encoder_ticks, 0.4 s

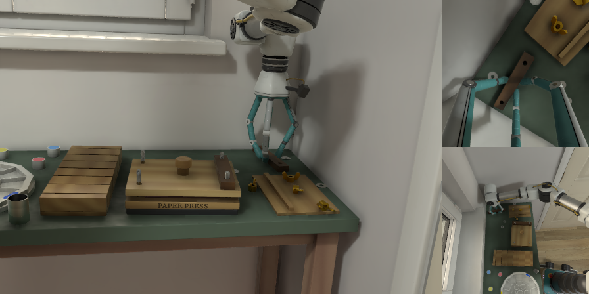R joints 64 44 -72 59 74 -79 -97, 660 -469 14, 0 0 -100, -35 94 0, 25, tips 0 -25 199, 14 9 198, -12 9 198. Torso joints 383. Base. Camera -451 -380 380, 95 2 -30, 4 -100 5
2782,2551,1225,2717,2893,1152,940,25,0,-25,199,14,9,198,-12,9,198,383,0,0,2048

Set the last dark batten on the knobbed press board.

2789,2560,1225,2733,2895,1141,947,11,0,-12,196,14,1,197,-11,-1,196,383,0,0,2048
